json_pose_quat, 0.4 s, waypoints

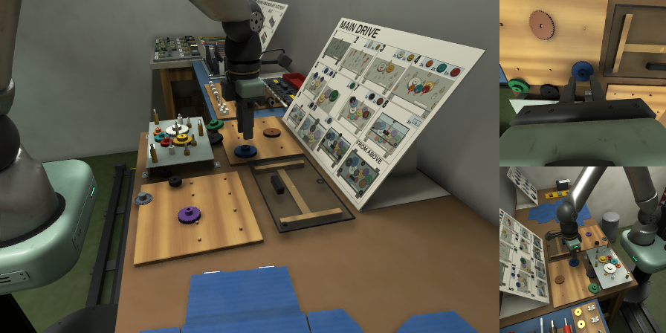R 499 81 67, 0 0 -100, 12 -99 0, 27. Base. Camera 363 -534 362, 19 83 -53, 97 -24 -2
{"arm": {"position": [0.499, 0.081, 0.067], "rotation": [0.002, -0.998, -0.062, 0.001], "gripper": 0.027}, "base": [0.000, 0.000, 0.000]}

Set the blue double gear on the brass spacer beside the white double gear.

{"arm": {"position": [0.499, 0.082, 0.032], "rotation": [0.002, -0.998, -0.062, -0.001]}}
